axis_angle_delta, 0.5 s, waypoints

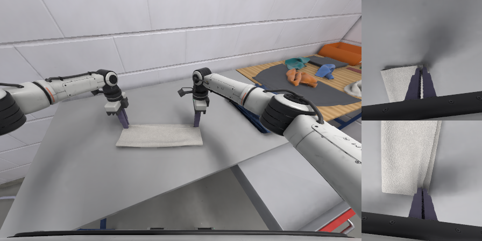R 571 -85 828, -12 0 -99, 99 0 -12, 3. L 565 295 825, -12 0 -99, 99 1 -12, 6. Base. Head 0 48. Camera 149 0 1326, 67 0 -74, 0 -100 0

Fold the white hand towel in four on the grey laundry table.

right position: 1.3 -0.1 0.8; rotation: 0.02 -0.99 -0.15 3.3; gripper: 4.1
left position: 1.3 0.2 0.8; rotation: -0.01 -0.99 0.17 2.9; gripper: 4.1
